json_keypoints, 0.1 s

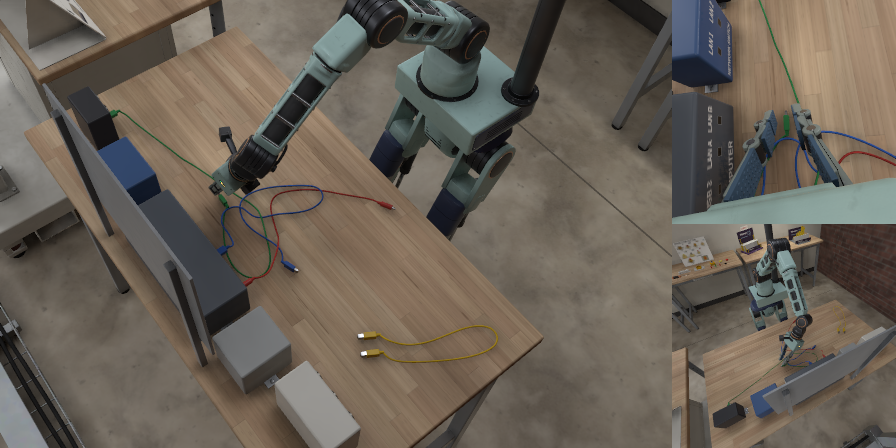R 601 -123 76, 7 -51 -86, -99 -15 1, 26. Base. Camera 1011 785 1451, -34 -41 -85, -79 61 3
{"arm": {"points": [593.3, -61.3, 179.0, 624.0, -119.6, 76.1, 578.5, -126.5, 76.7]}, "base": [0.0, 0.0, 0.000]}

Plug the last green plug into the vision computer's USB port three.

{"arm": {"points": [594.9, -55.1, 169.0, 624.9, -113.9, 66.2, 579.3, -119.8, 66.5]}}
